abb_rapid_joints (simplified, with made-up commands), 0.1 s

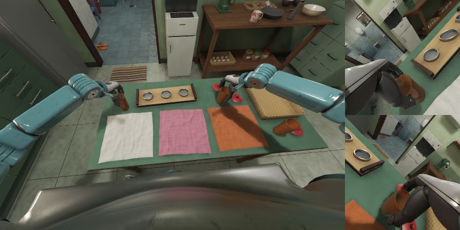R joints 56 62 -65 100 47 -50 41, 540 -339 862, 1 0 -100, 100 7 1, 77, tips 16 0 124, 21 92 125, 4 93 126. L joints 49 46 -54 103 34 -66 43, 548 233 864, 1 -1 -100, -99 11 -1, 54, tips 15 -9 125, 21 -78 126, 4 -77 126. Torso joints 308. Base. Camera 135 -7 1347, 51 -5 -86, -10 -100 0
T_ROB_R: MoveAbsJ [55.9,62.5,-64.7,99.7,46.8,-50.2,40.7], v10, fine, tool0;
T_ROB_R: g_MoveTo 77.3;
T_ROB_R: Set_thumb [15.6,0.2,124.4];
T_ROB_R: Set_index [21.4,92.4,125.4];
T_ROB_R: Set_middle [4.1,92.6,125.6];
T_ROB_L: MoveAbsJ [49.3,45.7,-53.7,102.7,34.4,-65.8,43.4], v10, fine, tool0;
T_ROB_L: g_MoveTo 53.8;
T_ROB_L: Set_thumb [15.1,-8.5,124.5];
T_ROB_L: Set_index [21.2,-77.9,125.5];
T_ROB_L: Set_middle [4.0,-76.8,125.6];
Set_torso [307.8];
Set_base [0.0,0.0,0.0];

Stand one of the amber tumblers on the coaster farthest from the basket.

T_ROB_R: g_MoveTo 77.5;
T_ROB_R: Set_thumb [15.7,0.3,124.4];
T_ROB_R: Set_index [21.4,92.6,125.4];
T_ROB_R: Set_middle [4.1,92.8,125.6];
T_ROB_L: g_MoveTo 36.7;
T_ROB_L: Set_thumb [16.1,-21.3,123.5];
T_ROB_L: Set_index [21.0,-69.4,124.5];
T_ROB_L: Set_middle [3.9,-72.4,124.4];
Set_base [0.0,-0.2,0.0];
